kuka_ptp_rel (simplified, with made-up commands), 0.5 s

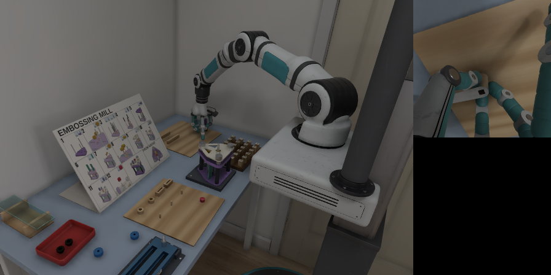R joints 28 71 57 0 52 -50, 670 -321 32, 0 1 -100, 93 38 0, 12, tips 0 -14 146, 106 -35 135, 8 11 146, -8 11 147, -107 -34 134. Torso joints 721. Base. Camera -65 792 686, 47 -75 -46, -83 -55 5

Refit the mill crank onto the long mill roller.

PTP_REL {A1 -0.26, A2 -8.83, A3 7.48, A4 0.05, A5 1.32, A6 6.93}
GRIP(0.3)
SET_index({index_x -3.6, index_y 0.5, index_z 3.0})
SET_little({little_x 7.4, little_y 2.4, little_z 5.0})
